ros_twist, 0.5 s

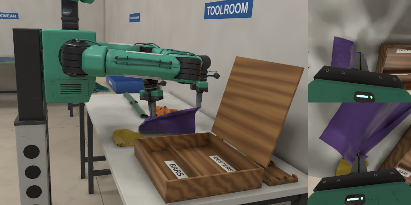R 436 -23 969, 9 -10 -99, 63 -77 13, 2. L 659 -66 1021, 0 -3 -100, -11 -99 3, 2. Base. Camera 42 -1367 1378, 28 93 -24, 96 -28 4

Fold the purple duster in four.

right_twist: {linear: {x: -0.007, y: -0.025, z: -0.003}, angular: {x: 0.03, y: 0.02, z: -0.02}}
right_gripper: {position: 0.000}
left_twist: {linear: {x: -0.007, y: -0.036, z: -0.009}, angular: {x: 0.05, y: 0.00, z: -0.04}}
left_gripper: {position: 0.000}
cmd_vel: {linear: {x: 0.000, y: 0.000}, angular: {z: 0.000}}
